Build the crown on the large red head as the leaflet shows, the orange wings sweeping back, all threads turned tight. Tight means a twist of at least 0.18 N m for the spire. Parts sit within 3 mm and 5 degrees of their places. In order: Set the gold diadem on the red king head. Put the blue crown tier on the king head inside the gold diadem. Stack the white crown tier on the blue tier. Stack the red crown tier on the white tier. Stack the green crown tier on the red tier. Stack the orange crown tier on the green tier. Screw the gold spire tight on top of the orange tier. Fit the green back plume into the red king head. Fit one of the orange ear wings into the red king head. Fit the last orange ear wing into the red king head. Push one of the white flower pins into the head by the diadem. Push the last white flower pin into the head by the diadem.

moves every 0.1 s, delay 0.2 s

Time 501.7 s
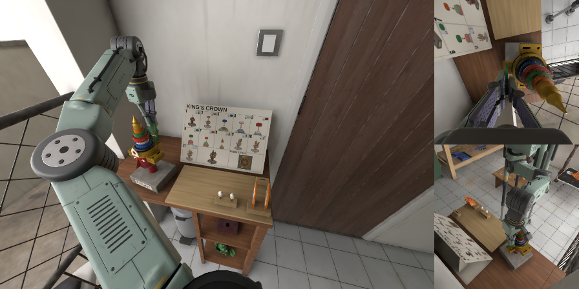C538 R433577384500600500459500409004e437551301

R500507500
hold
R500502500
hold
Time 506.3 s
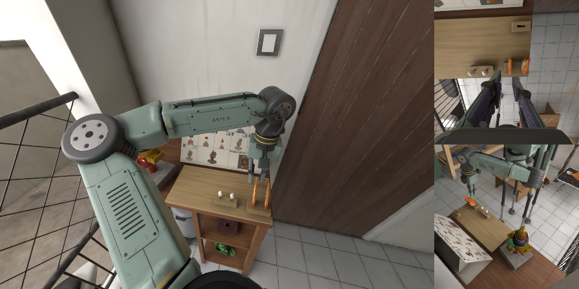C538 R533602332499600501597501477021e447549309

R500508500
R500503500
hold
hold
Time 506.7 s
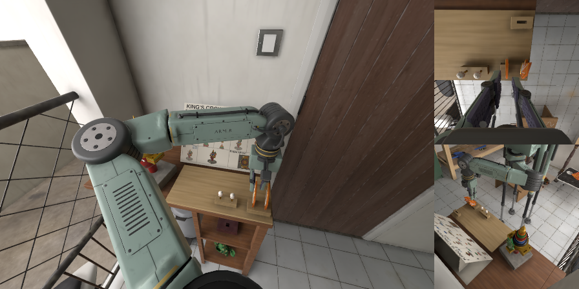C538 R534608332500600500598500479021e446551310

R500505500
R500510500
R500517500e500504502
R500520500
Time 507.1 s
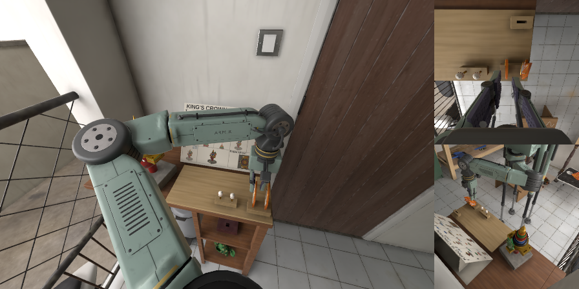C538 R534610332500600500598500478021e446552311

R500521499500501500500
R500520499
R500516500500500500500
R500510500
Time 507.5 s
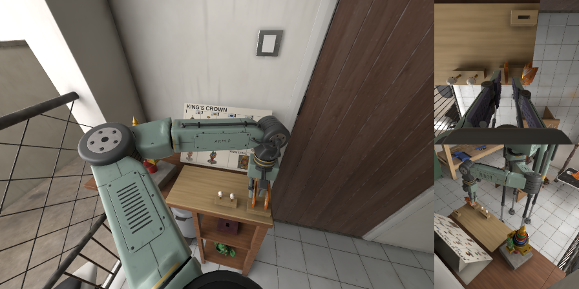C538 R534619331500600500597500478021e446555312

R500505500
hold
R500500500
R500500500500500500479
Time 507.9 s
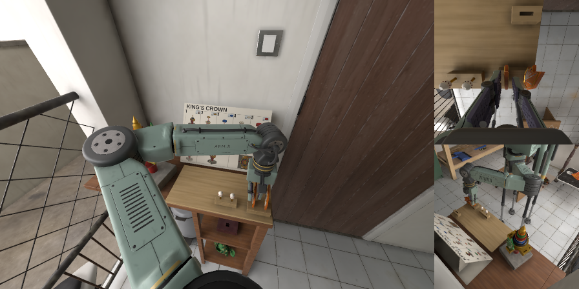C538 R534622331500600500598500478021e446557312

hold
hold
hold
hold
hold
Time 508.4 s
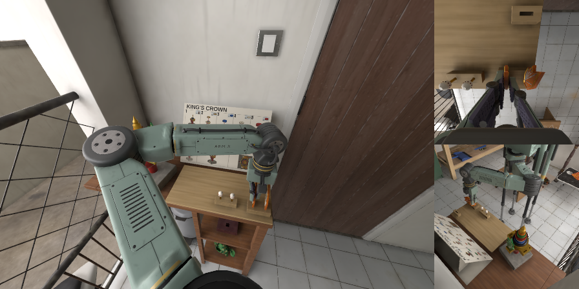C538 R534622331500600500598500478005e446557312

hold
hold
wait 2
R500494500
R500488500
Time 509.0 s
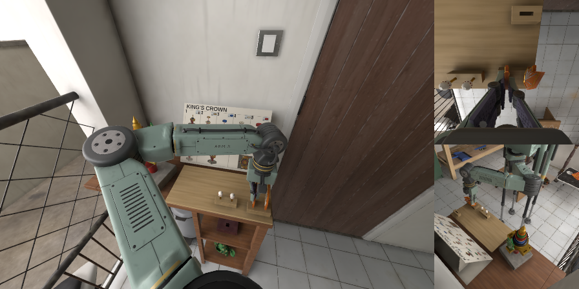C538 R534622331500600500598500478004e446557312

R500482500
R499479500e501488495
R497471501e498485492
R492464502e496486490
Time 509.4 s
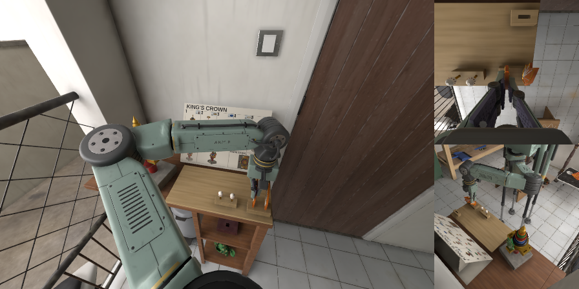C538 R534615331500600500598500478004e446554311

R481463503e488490484
R469466505500501500500e481494478
R458470506500502500500e474500473
R451473508500502500500e472504470
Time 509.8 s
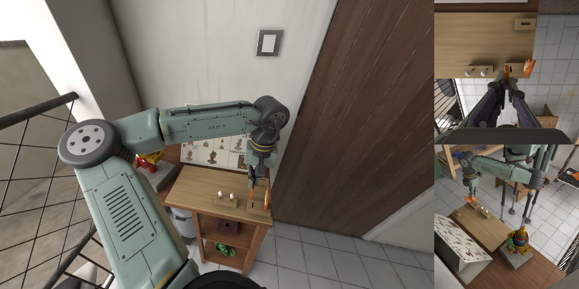C538 R527600333500600501597500477004e441549304

R447477508500502501500e473506469
R447479508500502501500e476507470
R447481509500502501500e479507472
R445482509500502501500e481499466
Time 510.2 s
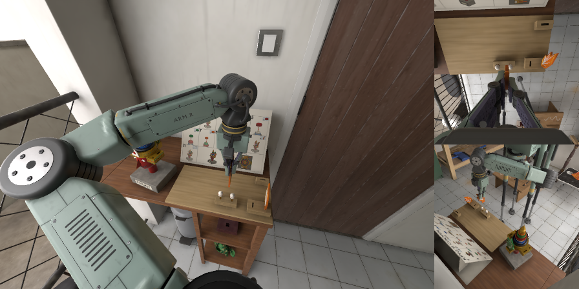C538 R506590336501600501597500474004e430552292

R445482509501502501500e485491463
R447483509501502500500e488495469
R446483509501502500500e491493471
R445484509500502501500e494490472
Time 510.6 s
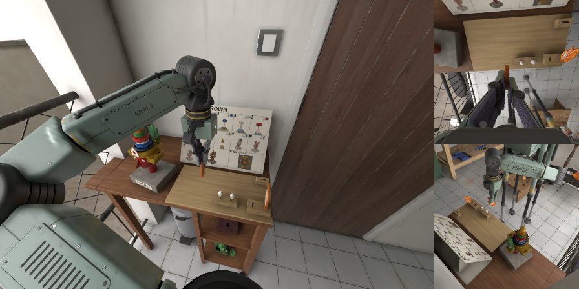C538 R483582340501600502596499471004e423551278

R444483509500502501500e496492478
R447483510501502501500e496500487
R447484510501502501500e499494487
R448485510501502501500e502487487
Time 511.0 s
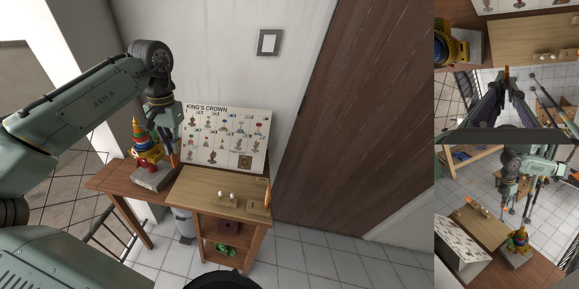C538 R460575343501600502595499469004e420549269

R456487509e503489493
R464489509501501500500e502495499
R474493507
R484496504500501501500
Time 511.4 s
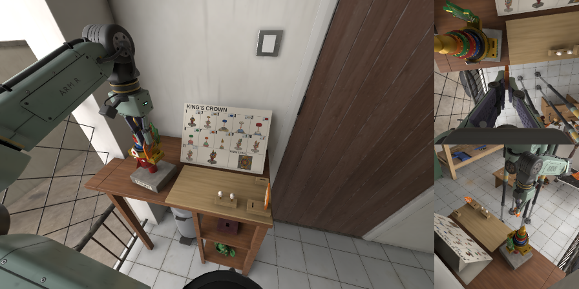C538 R441569347502600503594499466004e421546265

R493498502
hold
hold
hold
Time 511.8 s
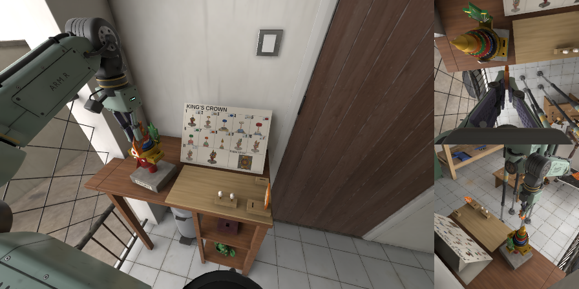C538 R437568348501600503594500466004e421545266

R495498502
R487496504
R478494507500501500500
R471493510e504496508
R464492515501502500500
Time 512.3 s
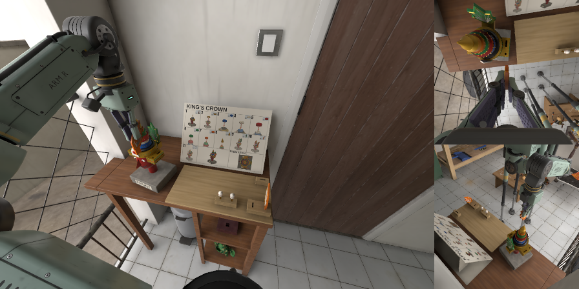C538 R433567349501600503594500466004e421545268

R462493520
R467497526501502500500
R476503531
R485509538501502501500
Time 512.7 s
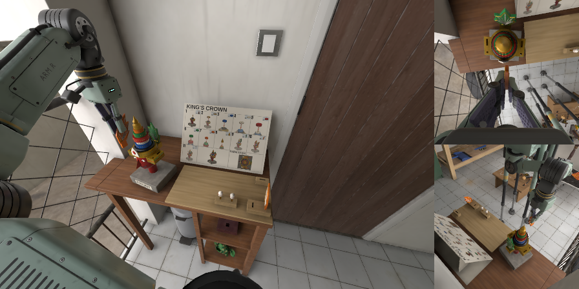C538 R419564356502600503593499463004e425545276

R492516543501502502500e520503540
R499522541501502502500
R505524534501502501500
R508527522
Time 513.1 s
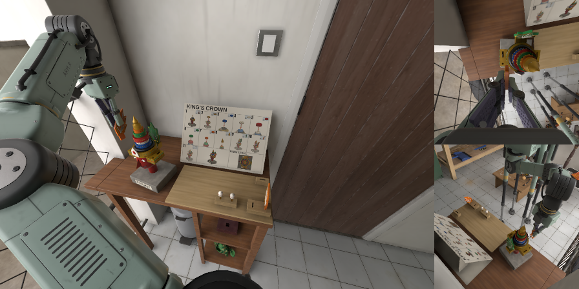C538 R413569372502600503592499461004e432547292

R508527512501501500500
R504521504
R501514501
hold
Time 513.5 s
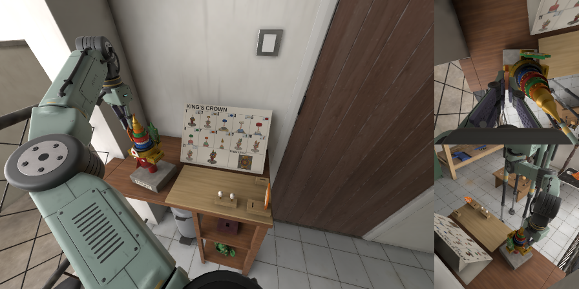C538 R416579380502600504591500459004e432552295

hold
R501500500
hold
hold
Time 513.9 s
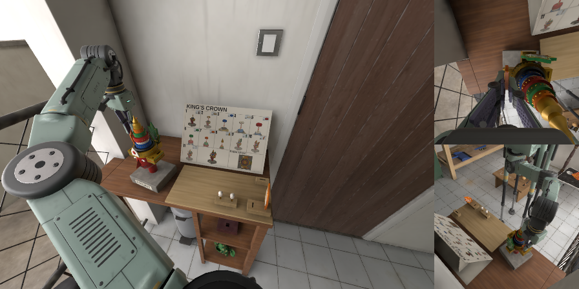C538 R416582380502600504591500459004e431554295

R500502501
R500505501
R500507500
R499507500e498499496
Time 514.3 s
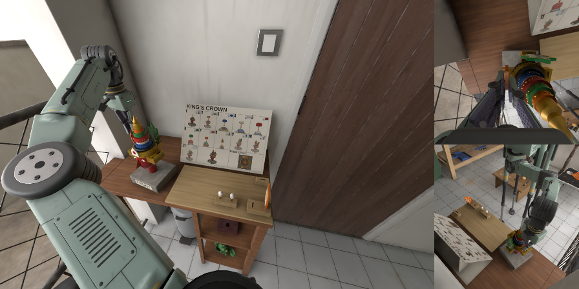C538 R416583380502600504591500459004e431554295

R499505500e499498497
Re499501498
hold
hold
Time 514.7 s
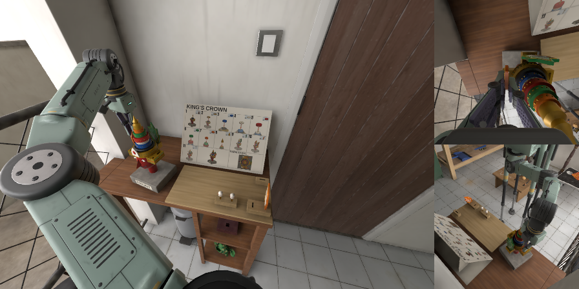C538 R416584380502600505591500459004e430554294

R500501500
R500498500
R500497500
hold
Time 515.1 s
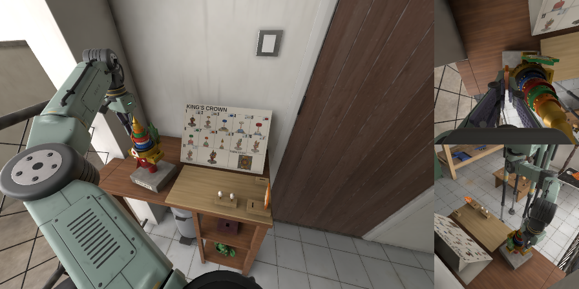C538 R416584380502600504591500459004e430554294

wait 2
R499501500
hold
R499503500
R500504500
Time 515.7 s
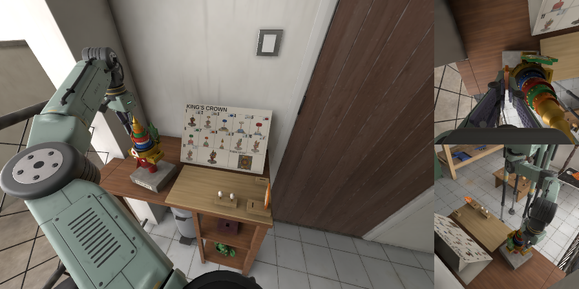C538 R416583380502600504591500459004e430554294

R500504499
R500503500
R500503500
hold
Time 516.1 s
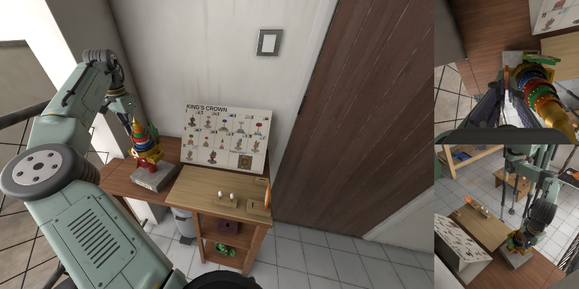C538 R416585380502600504591500459004e430554294

R500500500
hold
R500500500
R500505500
R500509500
